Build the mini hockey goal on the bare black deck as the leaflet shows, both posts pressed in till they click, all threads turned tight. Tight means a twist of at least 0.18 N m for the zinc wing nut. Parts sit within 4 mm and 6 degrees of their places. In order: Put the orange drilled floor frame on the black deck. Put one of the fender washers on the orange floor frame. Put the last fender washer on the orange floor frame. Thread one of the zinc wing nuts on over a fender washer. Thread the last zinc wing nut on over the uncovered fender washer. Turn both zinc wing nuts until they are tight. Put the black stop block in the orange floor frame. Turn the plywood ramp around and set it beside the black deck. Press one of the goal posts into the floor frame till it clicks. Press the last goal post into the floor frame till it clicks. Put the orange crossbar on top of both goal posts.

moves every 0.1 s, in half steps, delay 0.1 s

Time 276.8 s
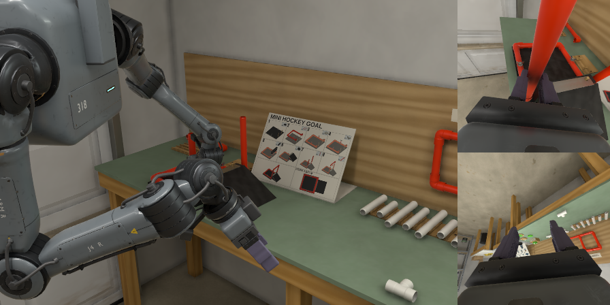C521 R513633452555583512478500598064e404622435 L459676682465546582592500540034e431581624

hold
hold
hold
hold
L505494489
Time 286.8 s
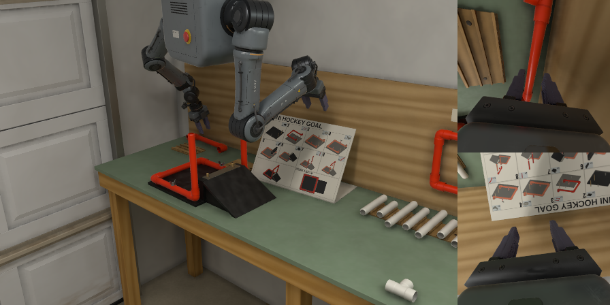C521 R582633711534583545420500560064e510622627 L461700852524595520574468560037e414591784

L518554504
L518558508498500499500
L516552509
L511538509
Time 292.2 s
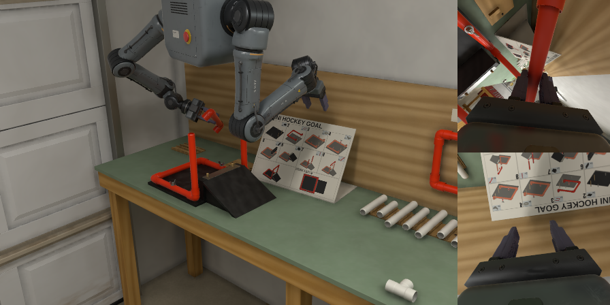C521 R582633710534583545420500560064e510622627 L481657767590529467541417539027e387587742

L514442388511516457500
L510446386510516458500
L508448382508520458500
L504450381508524459500e506506516
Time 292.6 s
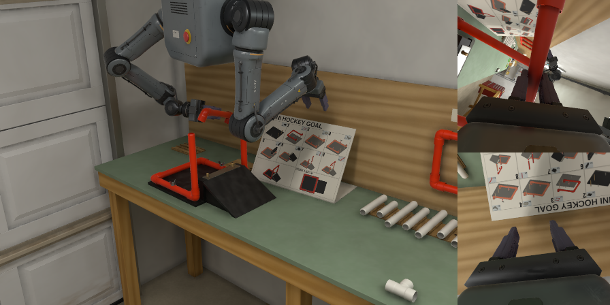C521 R582633711534583545420500560064e510622627 L485646745591504460517406529027e385585735

L501452386507526461500
L497458391506528463500
L495466410505526469500
L495474434505522476500
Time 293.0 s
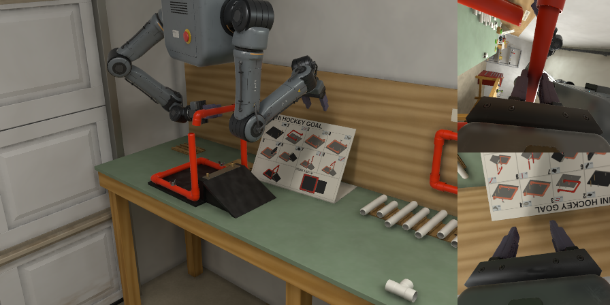C521 R582633710534583545420500560064e510622627 L486635719580480444492403523027e387587741

L496484456503516484500
L498492475502510492500
L499496488500506496500
hold
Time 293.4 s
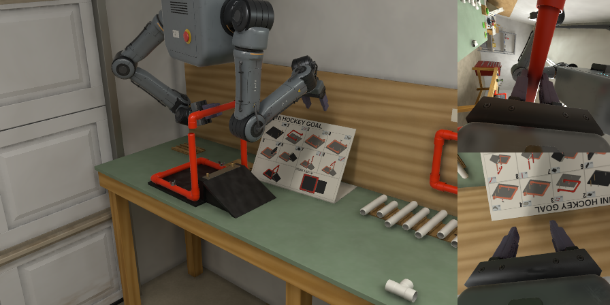C521 R582633710534583545420500560064e510622627 L485630705567469433479405522027e390590746

L500500500
hold
hold
hold
L500508500
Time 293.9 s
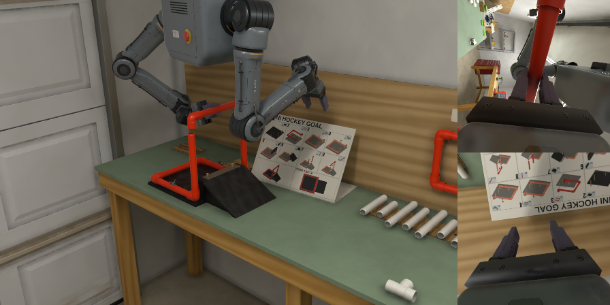C521 R582633710534583545420500560064e510622627 L485629705566469432478405523027e391590747

L501516498
L499518497
L499516497
L500510500
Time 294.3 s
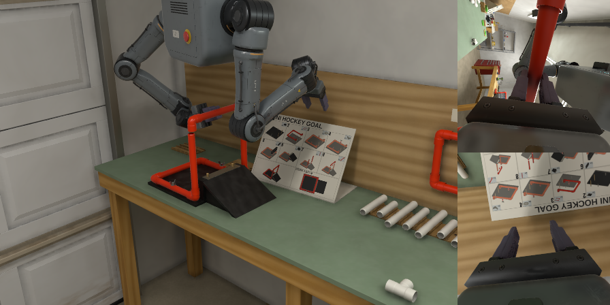C521 R582633710534583545420500560064e510622627 L484633704566469432478405523027e392592748

L500504500
hold
hold
L500504500
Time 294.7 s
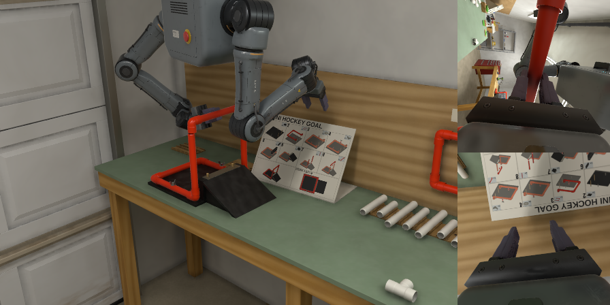C521 R582633710534583545420500560064e510622627 L484634704566469432478405522027e393593748

L500508500
L500510500
L500510500500502500500
L500510500
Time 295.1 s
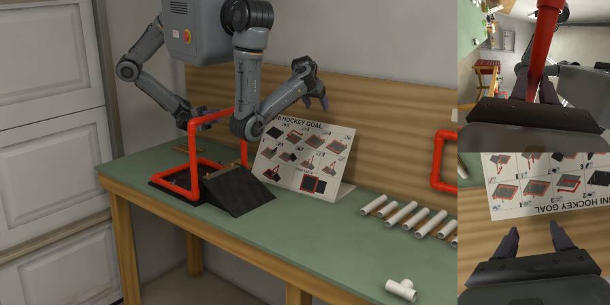C521 R582633710534583545420500560064e510622627 L484635704566468432478405523027e394593749

L500512500
hold
hold
L500506500
L500500500
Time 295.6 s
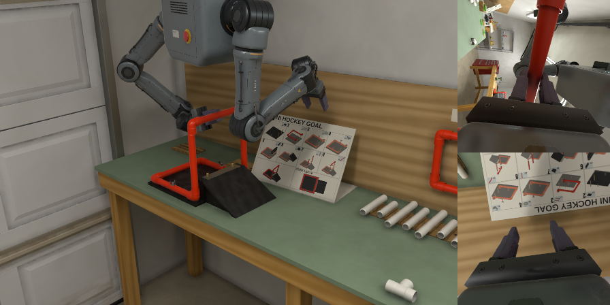C521 R582633711534583545420500560064e510622627 L484635704566467432477406524027e395594750

L500494500e493496490
L500488500
hold
L500496500
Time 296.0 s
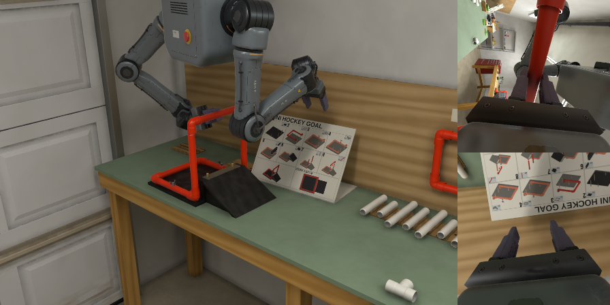C521 R582633711534583545420500560064e510622627 L484634704566469431478405523027e393593748

hold
hold
L500488500
L500476500
